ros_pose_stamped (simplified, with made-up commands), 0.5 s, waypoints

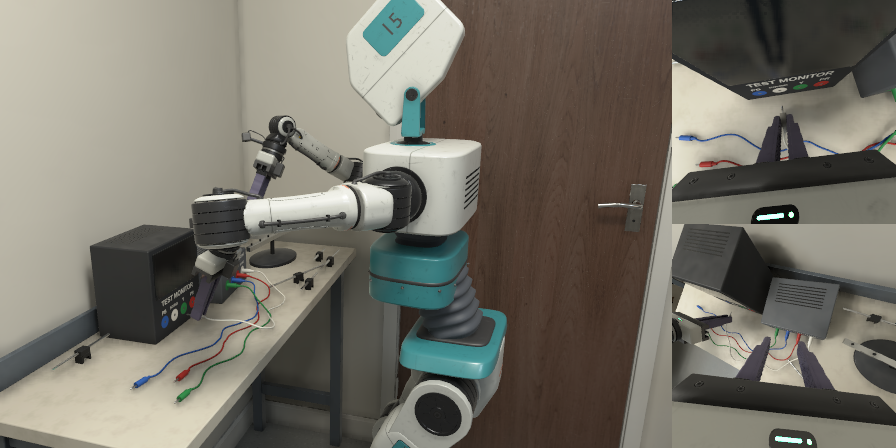R 541 -50 222, 19 40 -89, 35 -88 -32, 50. L 492 248 55, 38 6 -92, 14 -99 0, 11. Base. Camera -253 1155 561, 39 -89 -25, -91 -41 1
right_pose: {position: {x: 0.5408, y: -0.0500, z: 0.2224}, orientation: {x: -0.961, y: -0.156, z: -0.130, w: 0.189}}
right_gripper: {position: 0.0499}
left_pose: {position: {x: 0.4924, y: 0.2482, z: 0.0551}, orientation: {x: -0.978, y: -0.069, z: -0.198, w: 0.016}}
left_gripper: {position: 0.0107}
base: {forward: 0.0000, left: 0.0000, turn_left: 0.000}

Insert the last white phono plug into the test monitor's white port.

right_pose: {position: {x: 0.5407, y: -0.0500, z: 0.2223}, orientation: {x: -0.961, y: -0.156, z: -0.129, w: 0.189}}
left_pose: {position: {x: 0.5040, y: 0.2504, z: 0.0503}, orientation: {x: -0.977, y: -0.071, z: -0.199, w: 0.016}}
left_gripper: {position: 0.0002}
base: {forward: 0.0000, left: 0.0001, turn_left: 0.000}
